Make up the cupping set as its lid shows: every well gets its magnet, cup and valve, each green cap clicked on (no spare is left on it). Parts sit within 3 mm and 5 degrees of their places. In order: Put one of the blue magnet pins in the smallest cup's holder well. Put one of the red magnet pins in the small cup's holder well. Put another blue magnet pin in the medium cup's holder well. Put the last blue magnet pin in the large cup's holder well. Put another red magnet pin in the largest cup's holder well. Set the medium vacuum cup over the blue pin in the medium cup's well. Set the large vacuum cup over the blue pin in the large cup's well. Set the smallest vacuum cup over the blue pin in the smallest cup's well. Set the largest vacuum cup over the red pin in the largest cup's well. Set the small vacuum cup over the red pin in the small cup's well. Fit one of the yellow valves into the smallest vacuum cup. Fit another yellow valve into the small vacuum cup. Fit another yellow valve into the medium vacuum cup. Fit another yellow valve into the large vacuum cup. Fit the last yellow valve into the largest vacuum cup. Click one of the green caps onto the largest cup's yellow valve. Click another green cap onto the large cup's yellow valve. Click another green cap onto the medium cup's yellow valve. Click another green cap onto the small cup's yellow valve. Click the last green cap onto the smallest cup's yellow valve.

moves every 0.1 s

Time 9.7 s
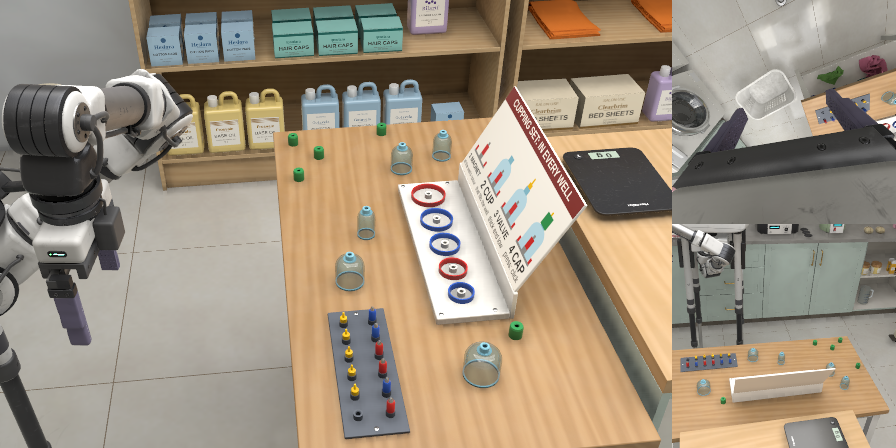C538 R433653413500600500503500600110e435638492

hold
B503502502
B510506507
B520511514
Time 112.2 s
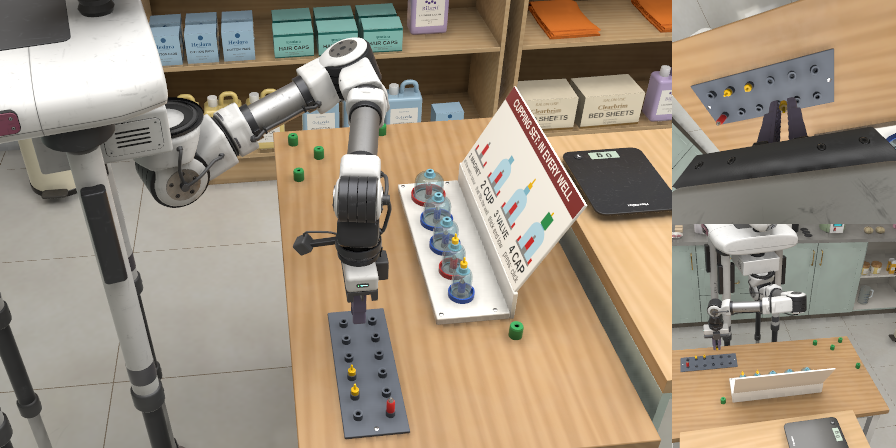C538 R508726485500600500490500600011e505662575

R528477542
R530482544
R530485545
R530488546
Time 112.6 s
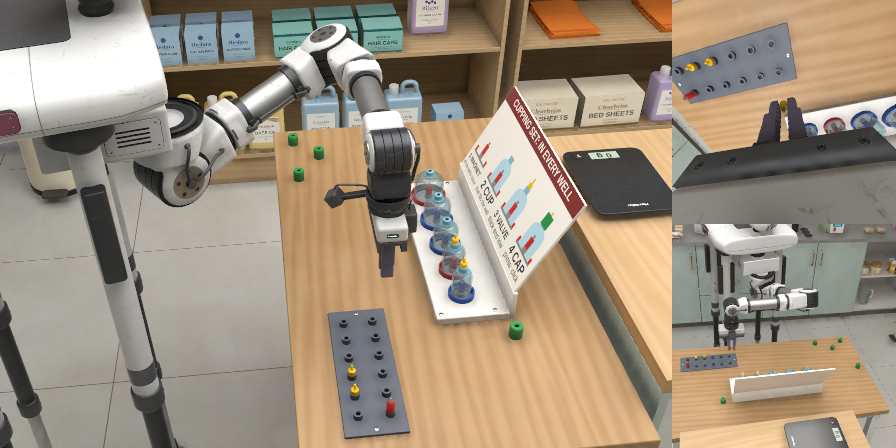C538 R519719500500600500490500600011e496663590

R530490546
R531493546
R531494546
R531497546
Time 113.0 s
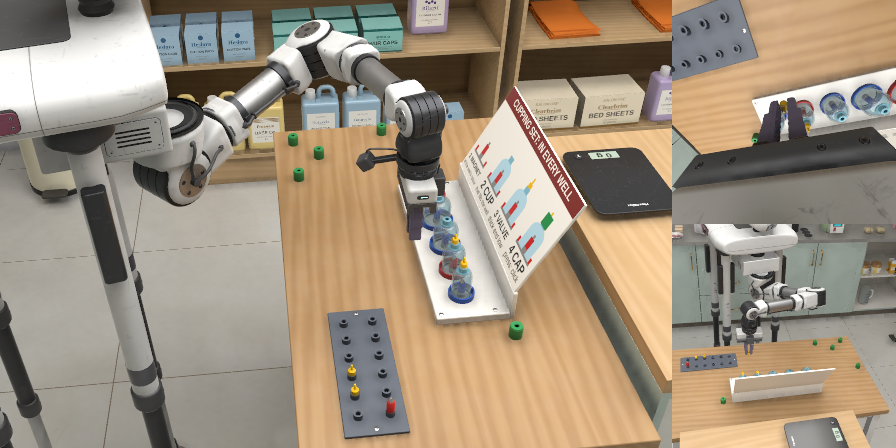C538 R533715522499600500490500600011e489665600

R531499546e486504515
R530504545
R528508542
R523512534
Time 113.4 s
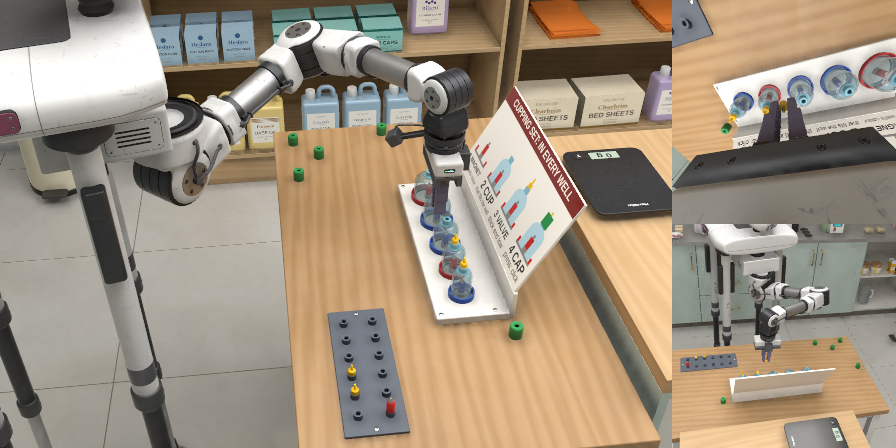C538 R545716541499600500490500600011e484668606

R515515521
R507513510
R502506503
hold
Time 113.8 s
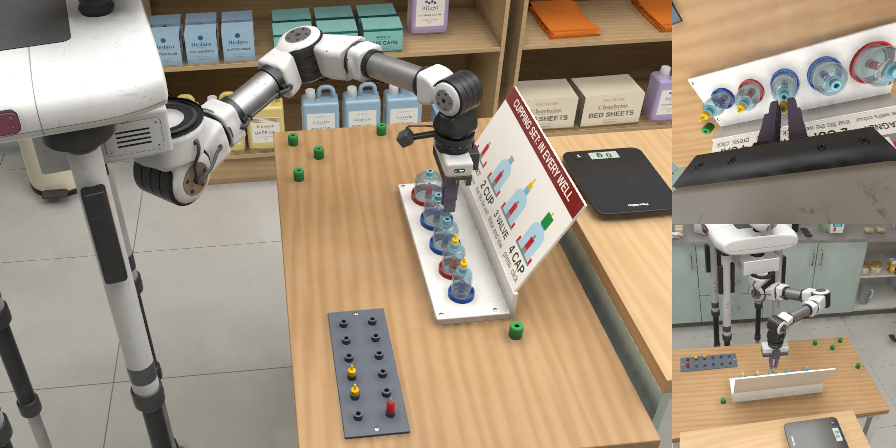C538 R549721546499600500490500600011e483671607

R500500500
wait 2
R500505499
R500509499
R500511500
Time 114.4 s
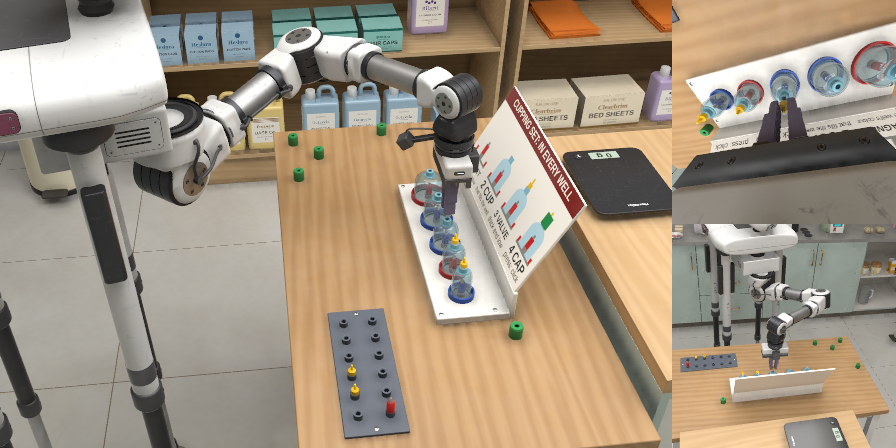C538 R549723546500600500490500600011e484672607

R500510500
R500509500
R501507500
R501504500
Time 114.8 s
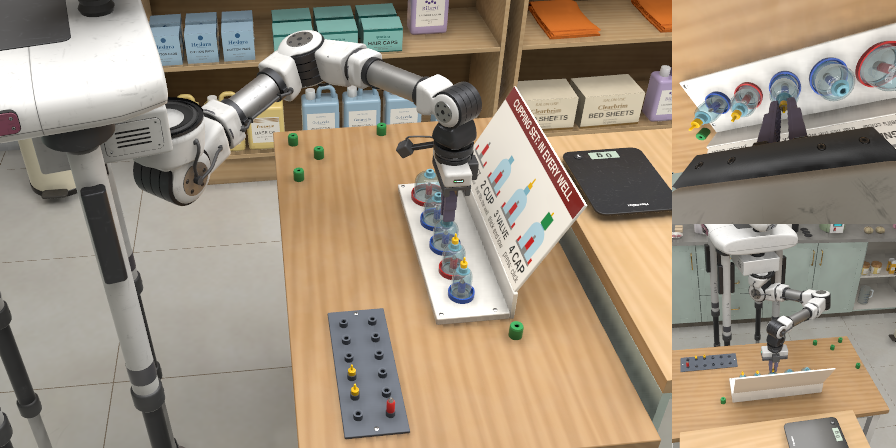C538 R549726546500600500490500600011e484674608

R500502500
hold
hold
R500500500500500500510
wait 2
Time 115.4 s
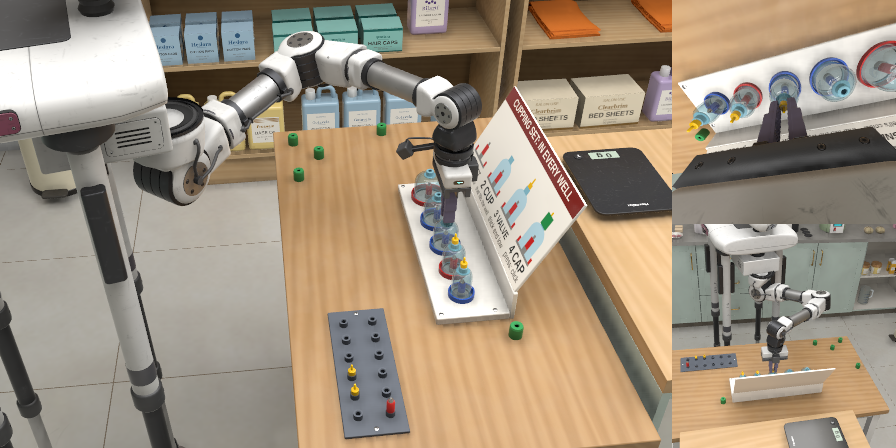C538 R549727546500600500490500600011e484674608

hold
R500499500
R500492500
R498484499500500500505
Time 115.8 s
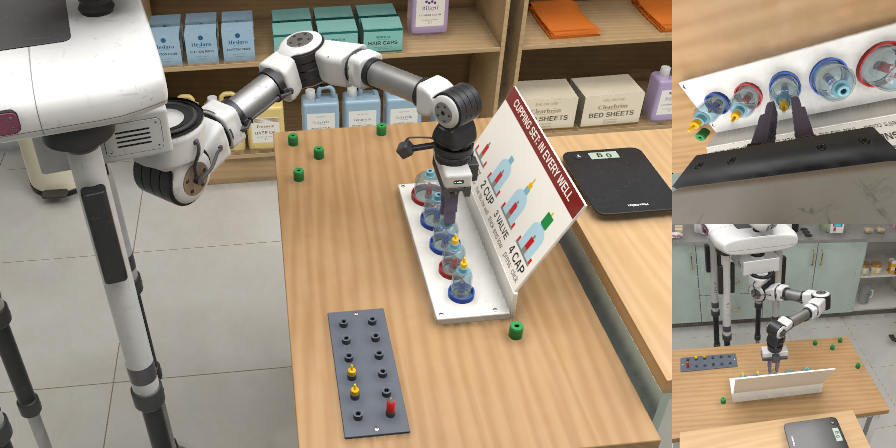C538 R549726546500600500490500600021e484674607

R488476492
R476471484
R466473476
R461479471
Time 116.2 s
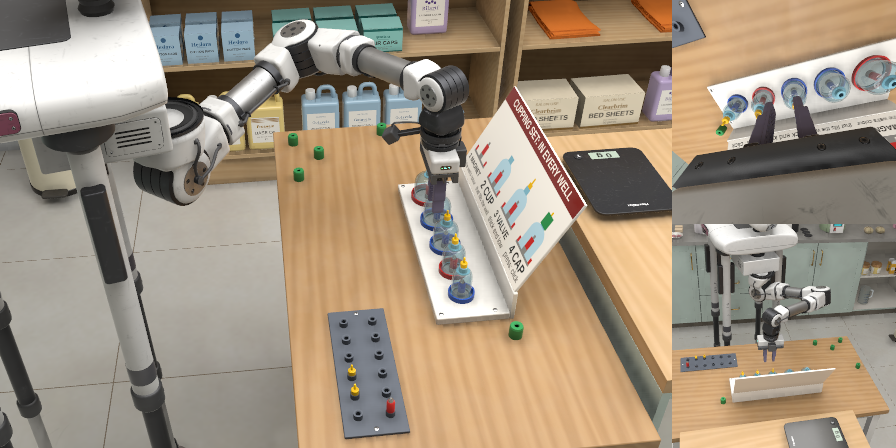C538 R541715541500600500490500600026e481668607

R460485468
R460489466
R460492463
R461495461
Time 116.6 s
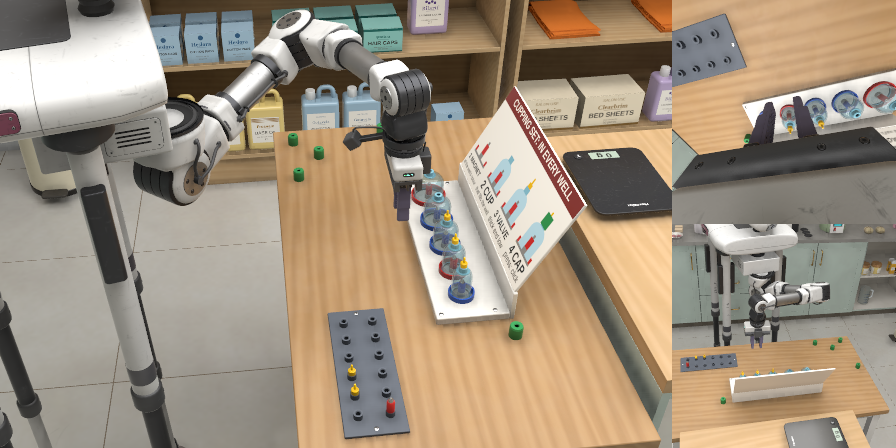C538 R524710527500600500490500600026e481662605

R463498460
R465500458
R468502456e526500474
R471504454e530502469
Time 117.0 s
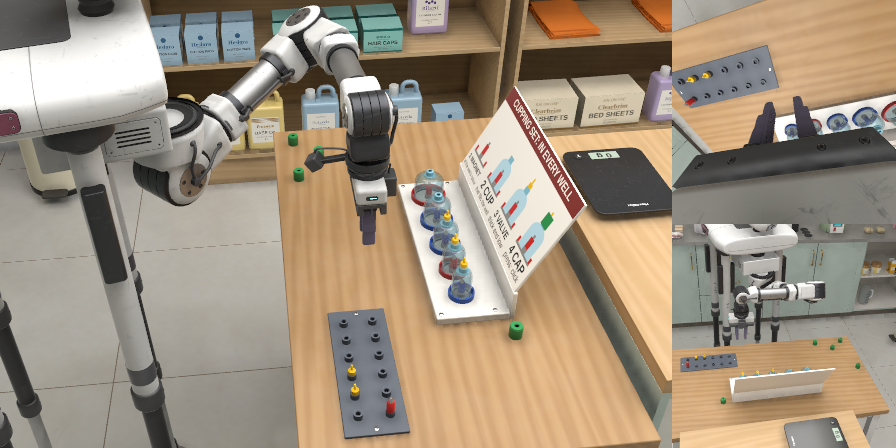C538 R510709509500600500490500600026e489658596

R475507453e530500463
R479510452e533507457
R485514450e533511454
R492518450e528506452
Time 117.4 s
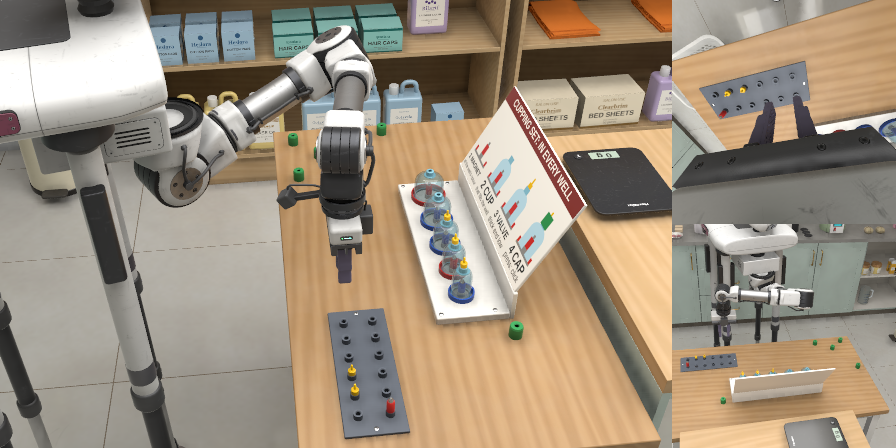C538 R501712492500600500490500600026e502661579

R499523452e523505453
R504528456
R509534465
R511536474
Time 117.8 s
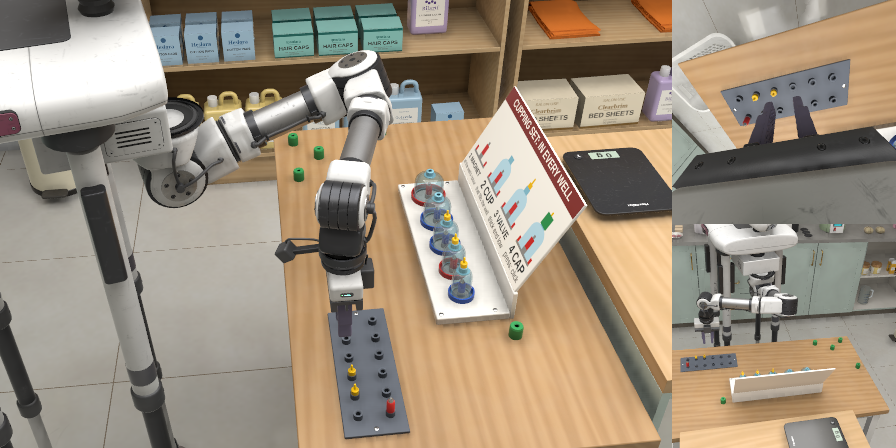C538 R501723473500600501490499600026e510664561

R509531485
R505523493
R502512498
hold
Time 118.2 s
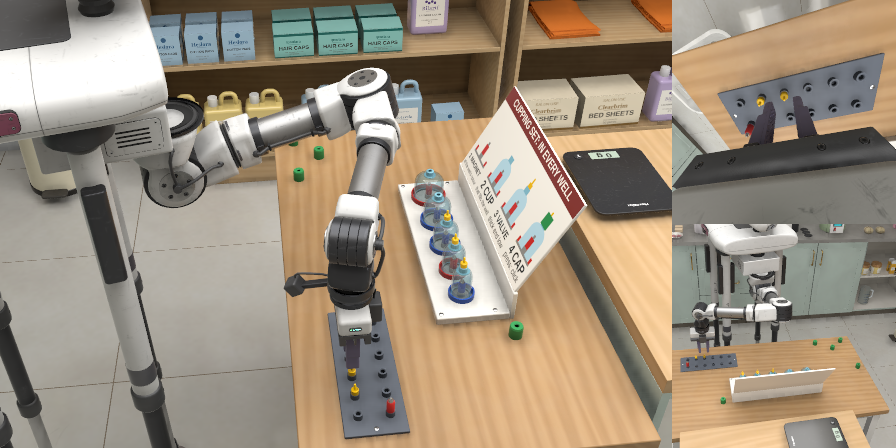C538 R504735467500600500490500600026e513669556

hold
R500500501
hold
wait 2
R500505500
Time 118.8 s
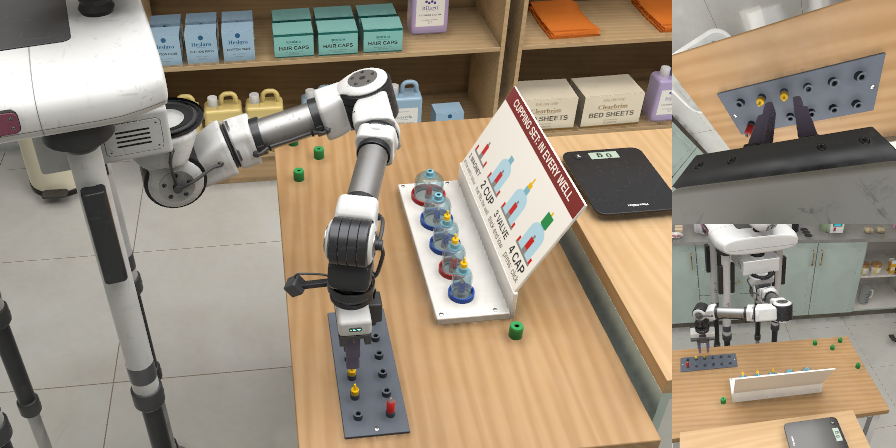C538 R504735467500600500490500600026e513669557

R500511500
R500516500
R500519500
R500516500
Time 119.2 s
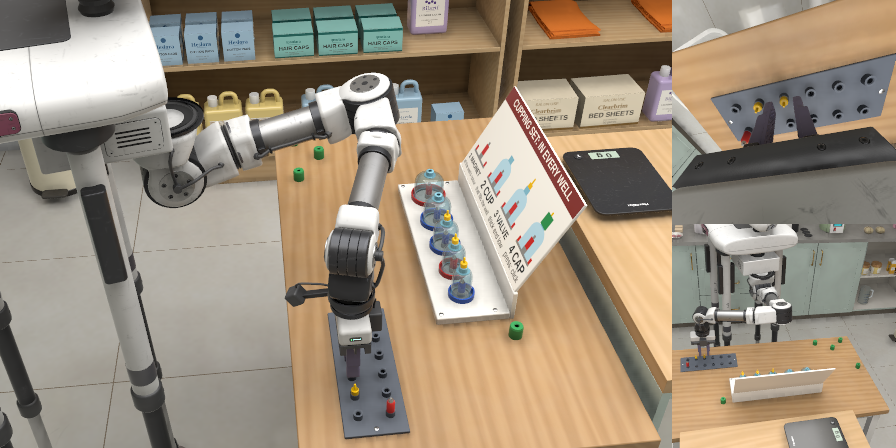C538 R504740467500600500490500600026e514672556

R501510500
R501504500
hold
hold
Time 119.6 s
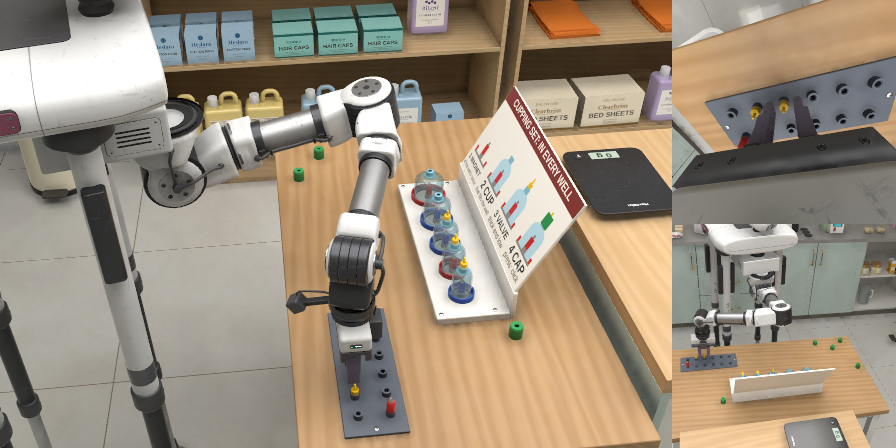C538 R504743467500600500491500600026e514673556

R500500500500500500474
hold
hold
hold
hold
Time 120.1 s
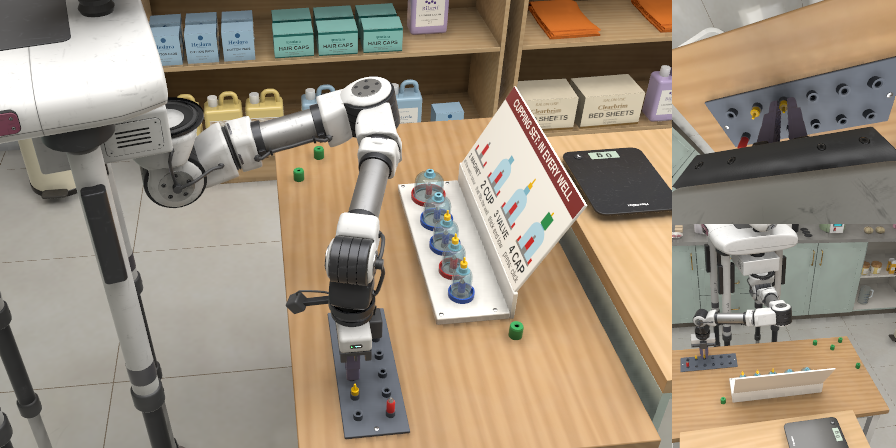C538 R504743467500600500491500600011e514673556

hold
R500499500
R500492500
R500483501
R503471509
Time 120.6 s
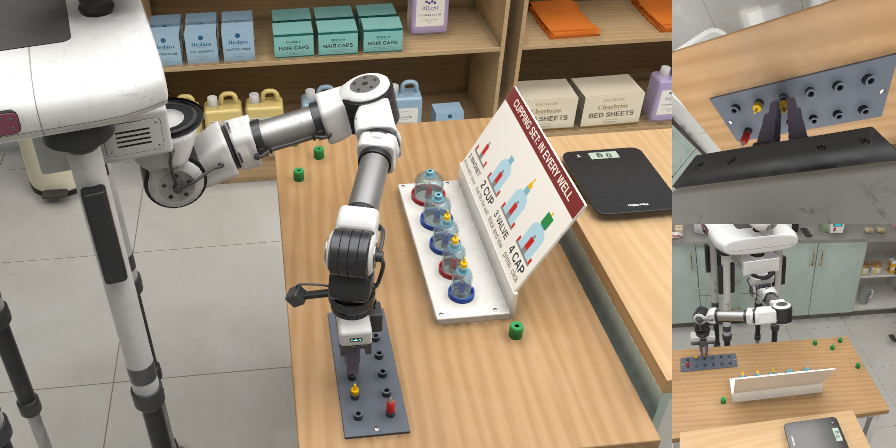C538 R504739467500600500491500600011e514671556

R508464519
R514464531
R518471540
R520477546
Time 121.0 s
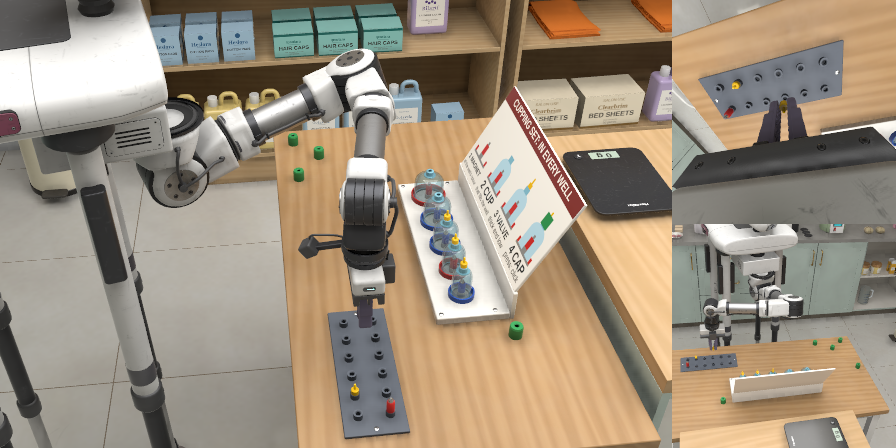C538 R510725481500600500490500600011e508666569

R520482548
R521485549
R522487550
R522489550
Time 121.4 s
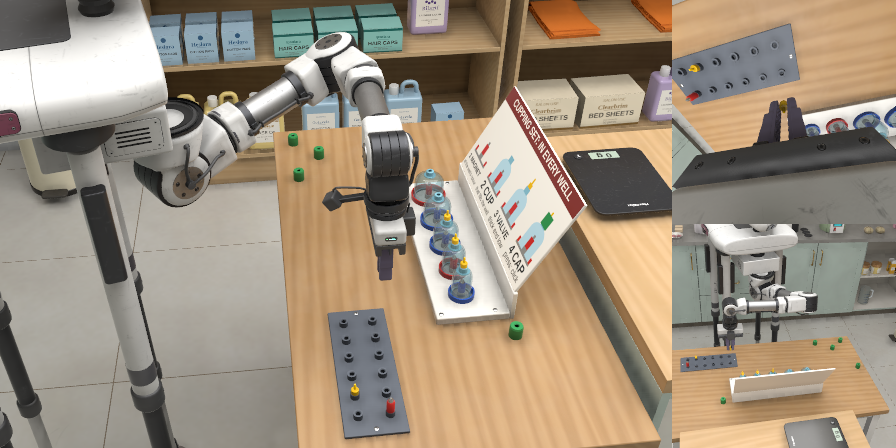C538 R519719502500600499491501600011e499666587

R522491550
R522492550
R523493551
R523494551
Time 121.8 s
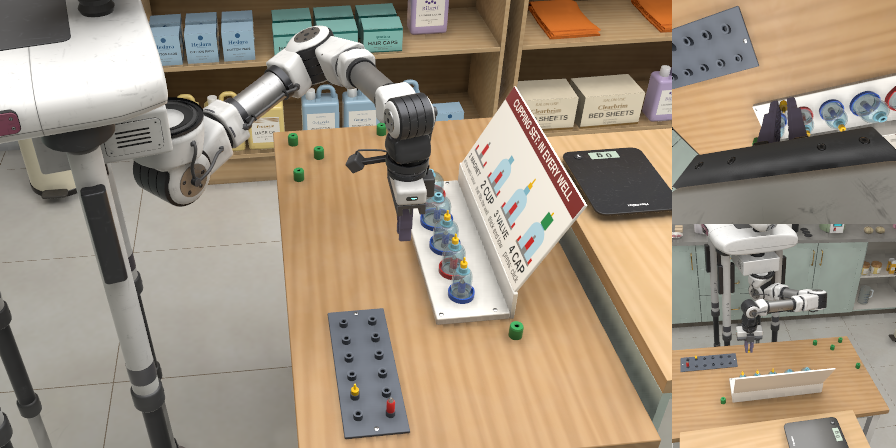C538 R527716520500600499491500600011e489669601

R523495551
R522497551
R522499551
R522501551
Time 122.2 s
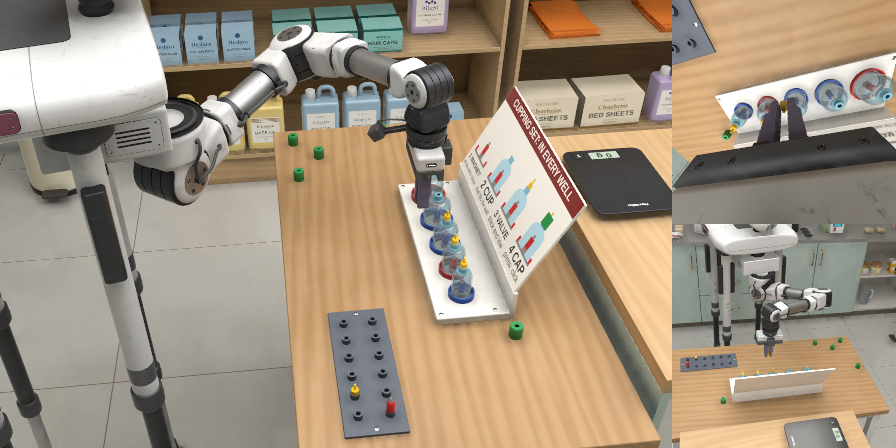C538 R538714544499600499491500600011e480672610

R522503550
R521507547
R519510543
R514513531
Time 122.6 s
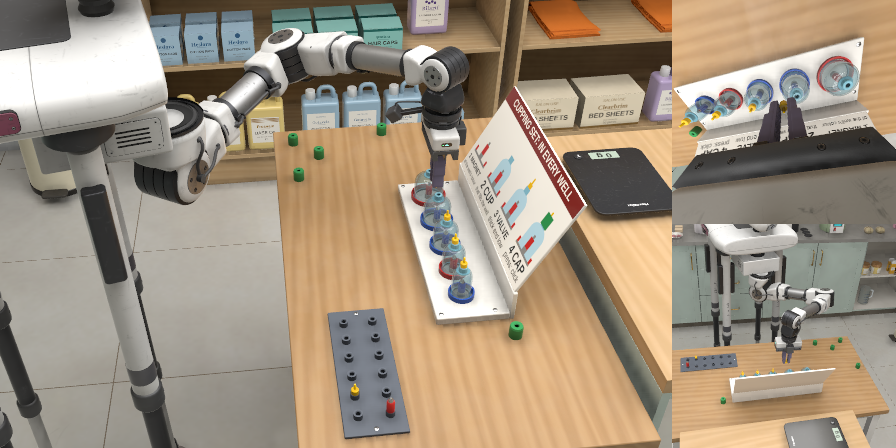C538 R546718563499600500490500600011e475676614

R508514518
R503509506
R501503502
hold
R500500500
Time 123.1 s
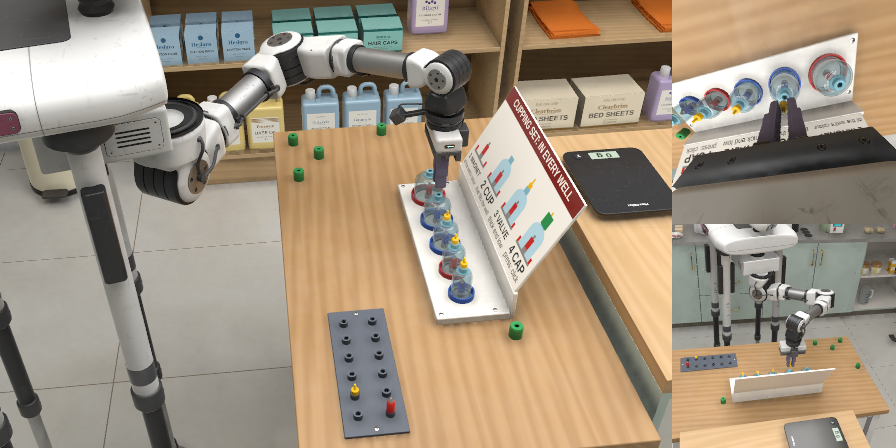C538 R547721566500600500491500600011e474678615

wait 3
R500505500
R501509500
R501511500
R500510500
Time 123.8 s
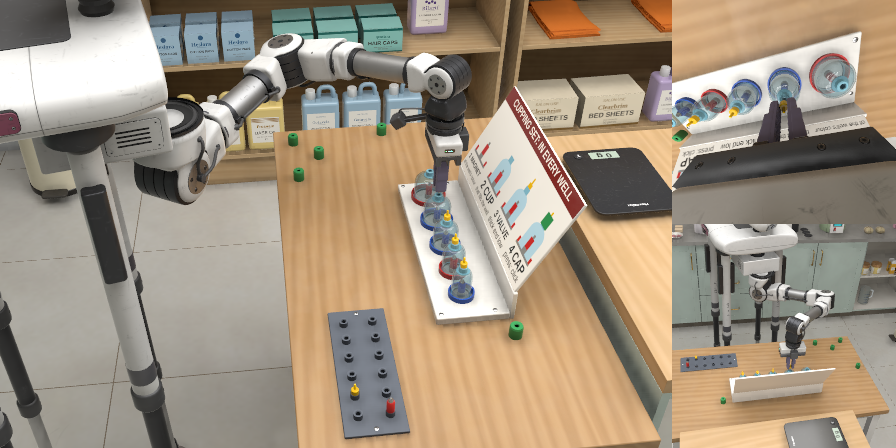C538 R548724566500600500490500600011e474679616

R500509500
R500508500
hold
hold
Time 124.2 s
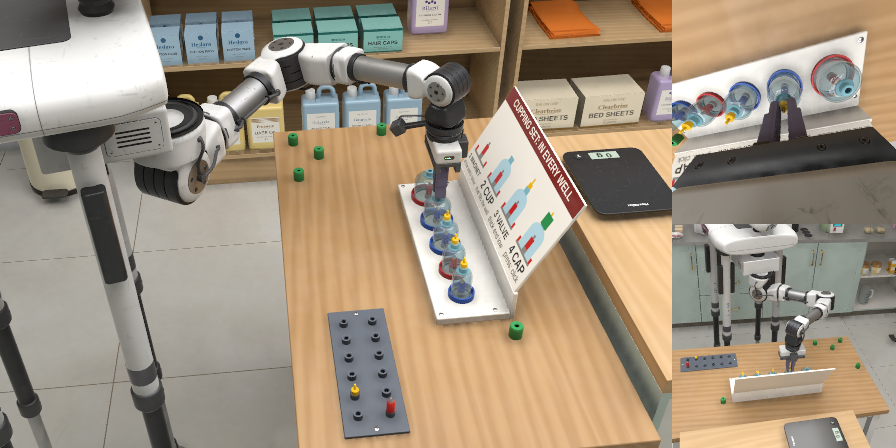C538 R547727566500600500490500600011e474681616

hold
hold
R500500500500500500511
hold
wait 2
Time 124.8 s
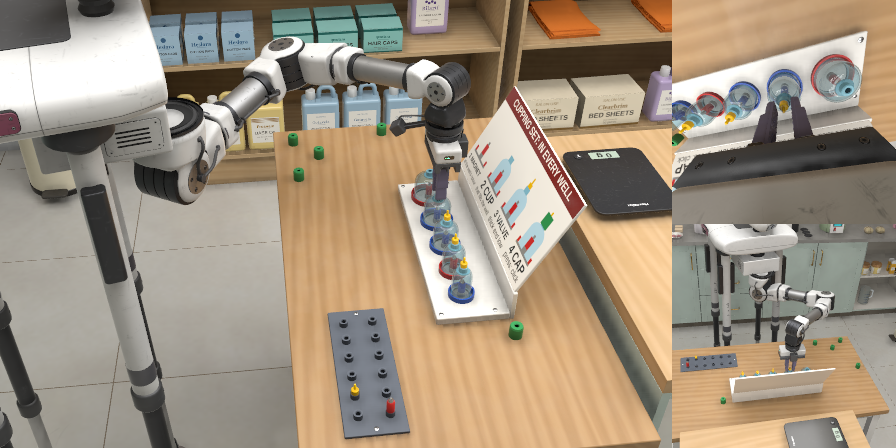C538 R547727566500600500490500600022e474681616

R500499500
R500493500
R498484498500500500504
R488475490
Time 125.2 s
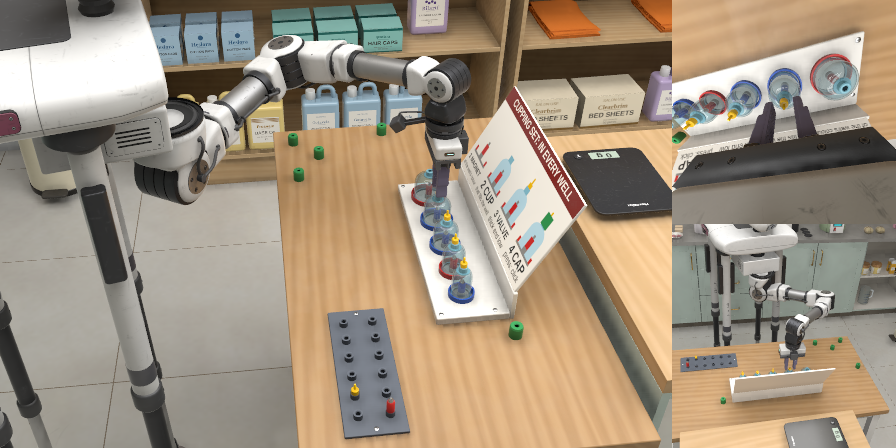C538 R547724566500600500490500600026e474679616

R478470480e492473499
R470472471e488464498
R466478465e490471498
R464485461e496481496
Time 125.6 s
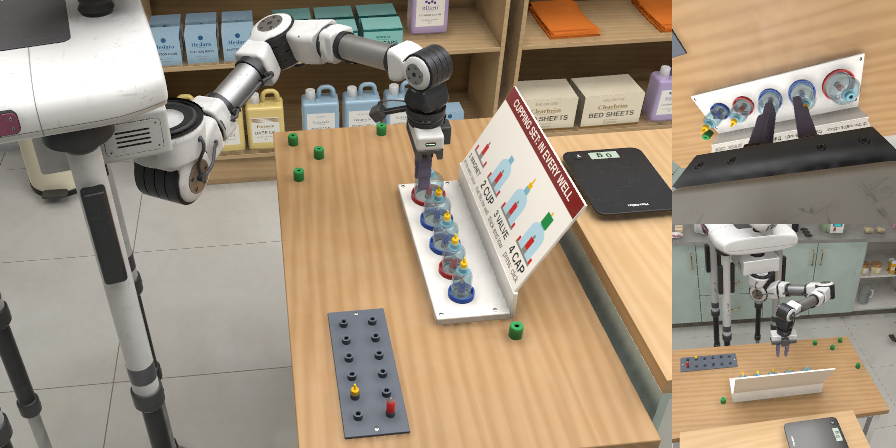C538 R536713555500600500490500600026e470667615

R465488460
R466490458
R467492456e513494490
R468495454e518495487
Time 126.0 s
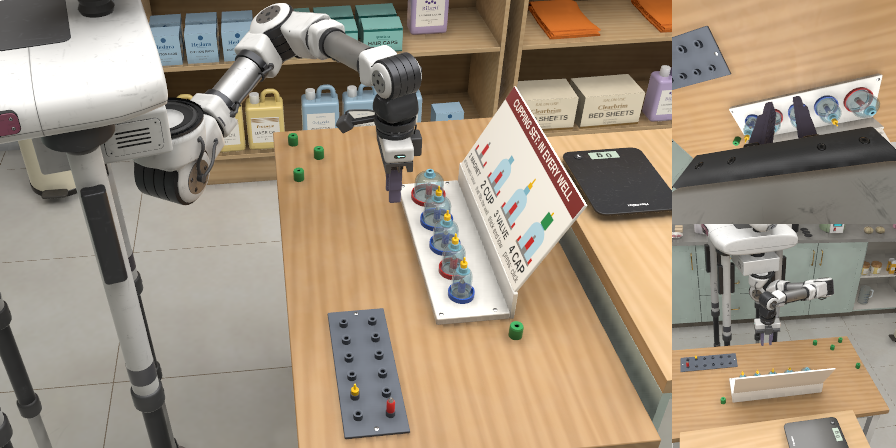C538 R522708538500600500490500600026e472662612

R470497453e521492483
R473498452
R474499451
R477501450e530493469
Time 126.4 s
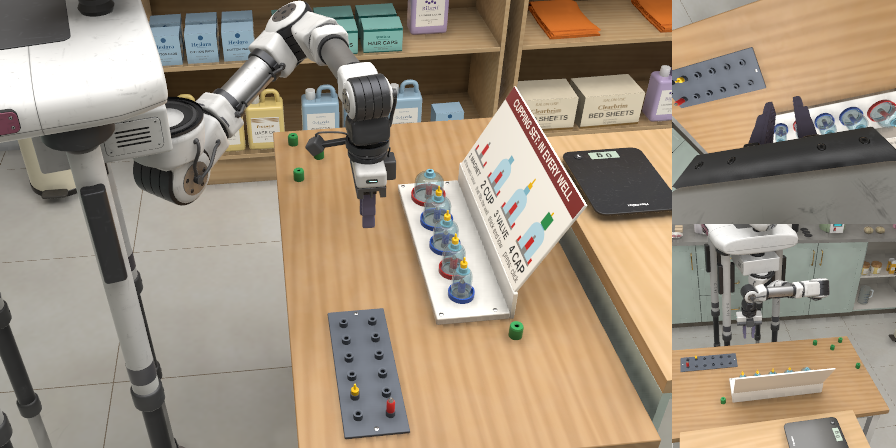C538 R510707518500600500490500600026e482657603

R479503450e537504465
R482505448e540508459
R485507448e536502455
R489509447e534504452
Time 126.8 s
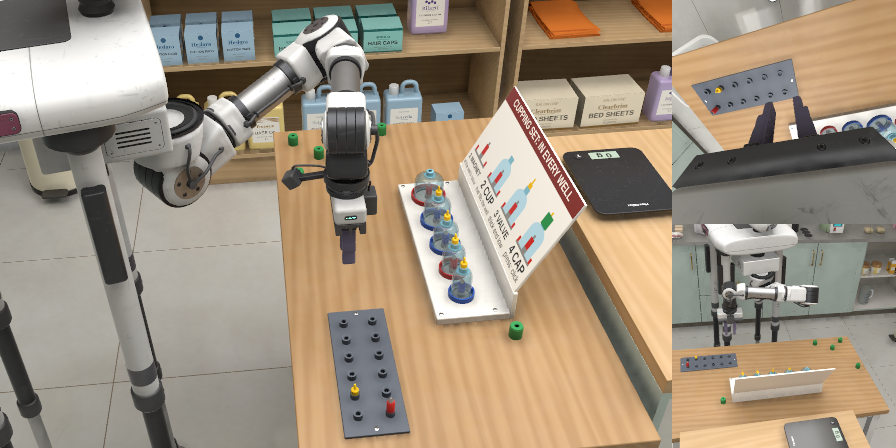C538 R502709496500600500490500600026e497658586

R493511447e533511449
R497516447e529511448
R501519449
R505523451
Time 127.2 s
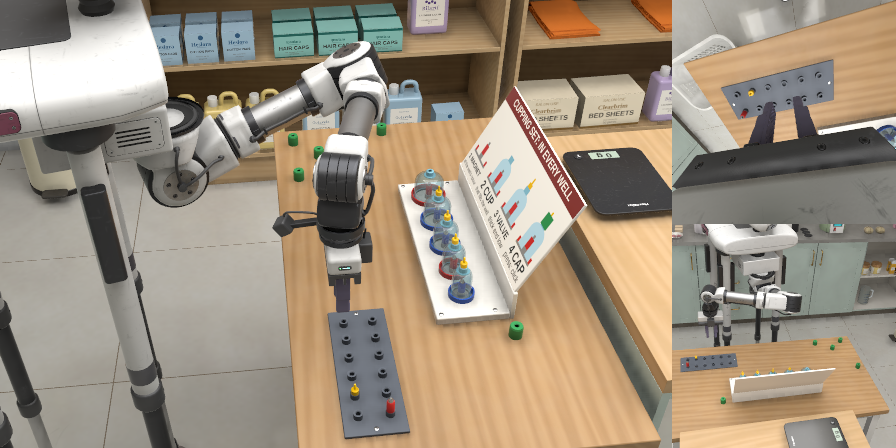C538 R500715474500600501490499600026e509661564

R508528456
R510534464
R511536473
R508532484
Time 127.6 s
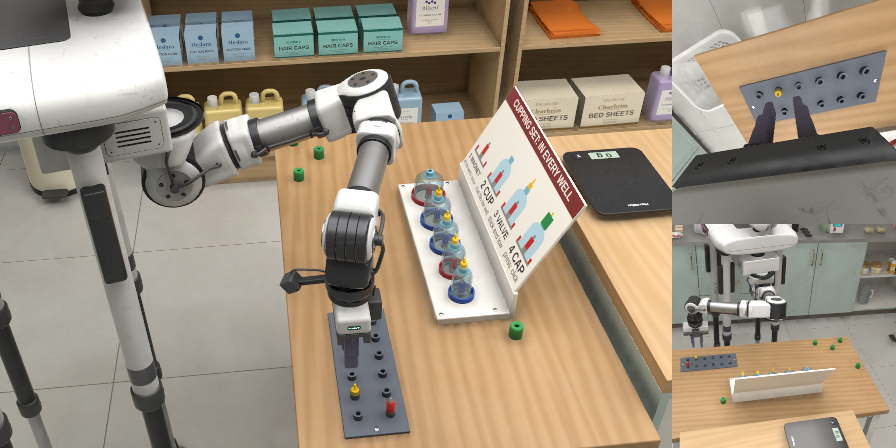C538 R504728459500600501490499600026e514667548

R505523493
R502512499
R501505500
hold
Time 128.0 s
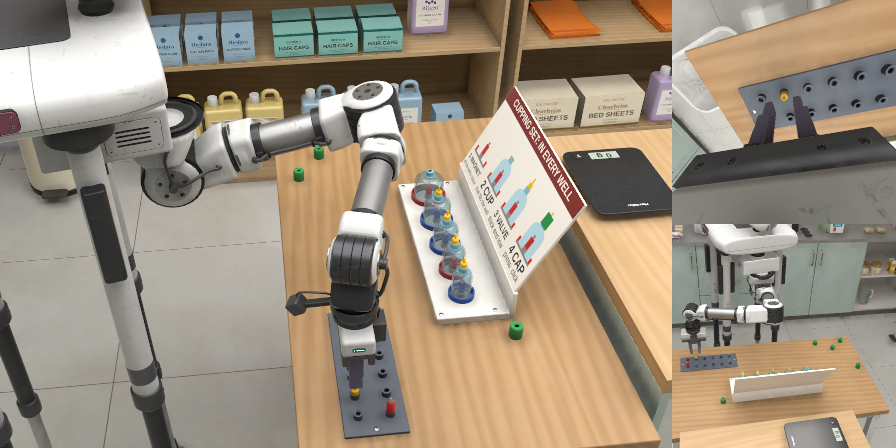C538 R505735457500600500491500600026e515670546

hold
hold
R500504500
R500510500
R500517500
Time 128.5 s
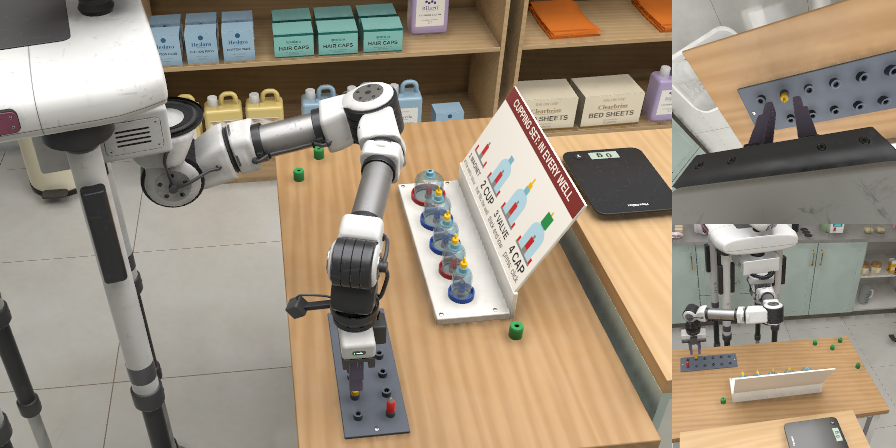C538 R505737457500600500491500600026e515671546

R500519500
R500516500
R500510499
R500505500
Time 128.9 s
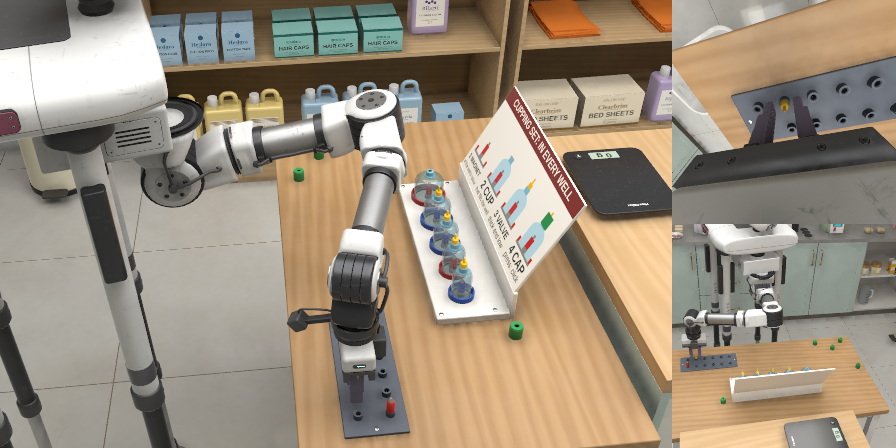C538 R505743457500600500491500600026e516674546

hold
hold
R500500500500500500474
hold
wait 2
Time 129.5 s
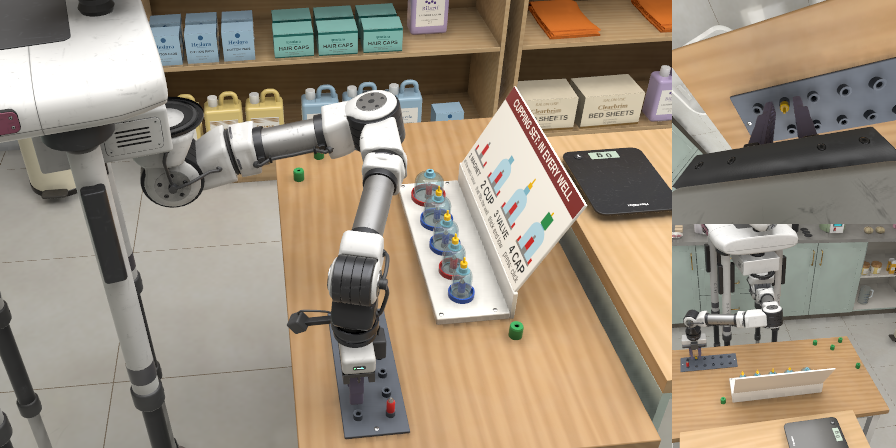C538 R505744457500600500491500600020e516674546

hold
hold
R500498500
R500491500
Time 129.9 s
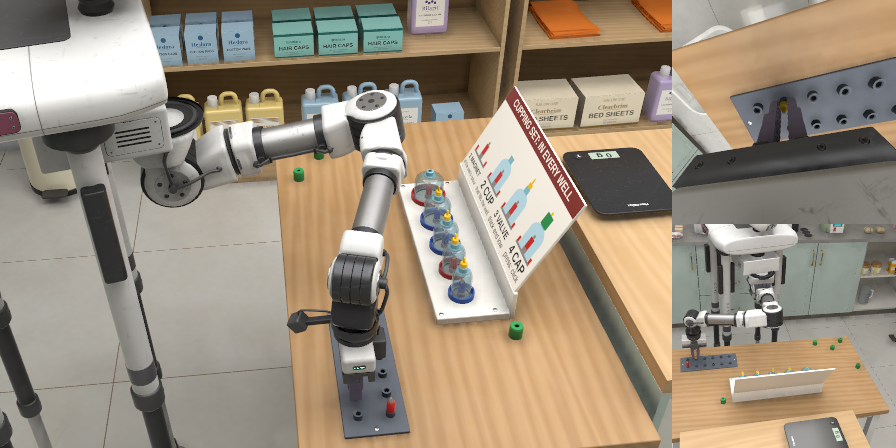C538 R505743457500600500491500600011e516674546

R501483502
R503472511
R506465522
R510466535
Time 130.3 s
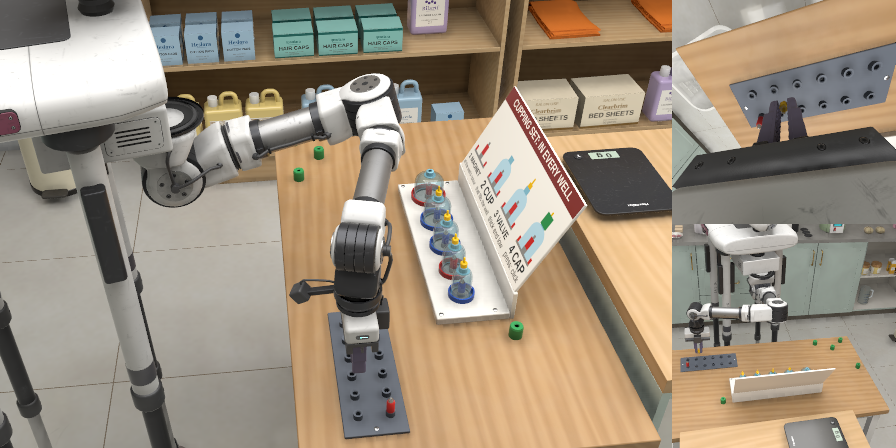C538 R506733461500600500491500600011e514669551

R514473545
R516480551
R516484552
R516486553
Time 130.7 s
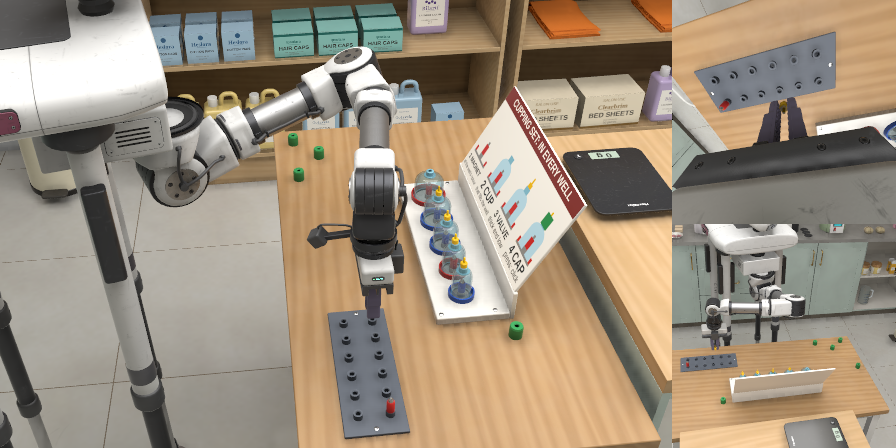C538 R513723484500600499490501600011e508666572

R517488553
R517489554
R516491554
R516492554
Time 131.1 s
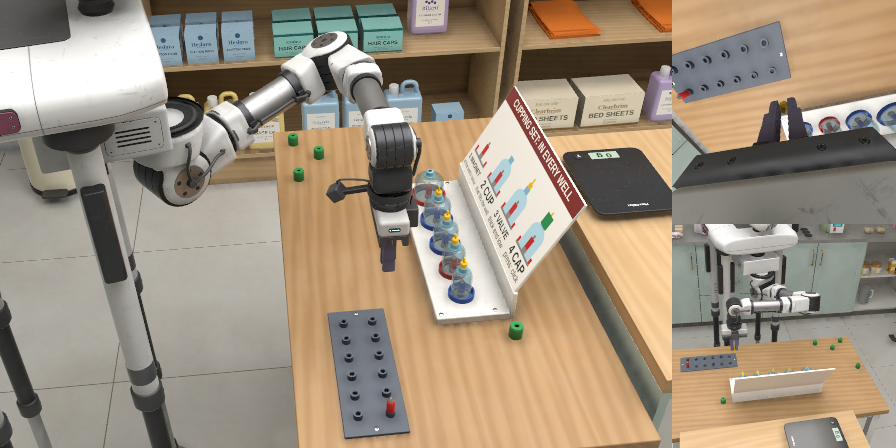C538 R519719504500600499490500600011e497667591

R517493553
R517494554
R517494554
R517495555
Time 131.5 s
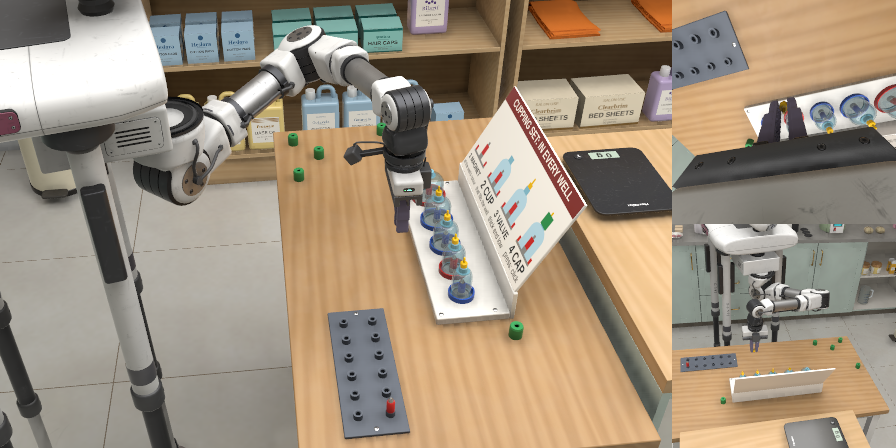C538 R527715529500600499490501600011e485670605

R517496555
R517497554e470496520
R517498554e469489517
R517499554e473493514
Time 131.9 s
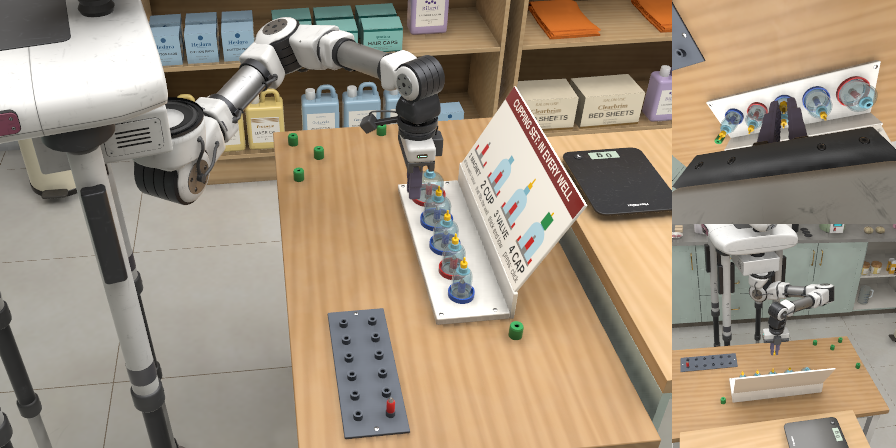C538 R534714552499600499490500600011e473670614

R517500554
R517502554
R517504554
R516507552
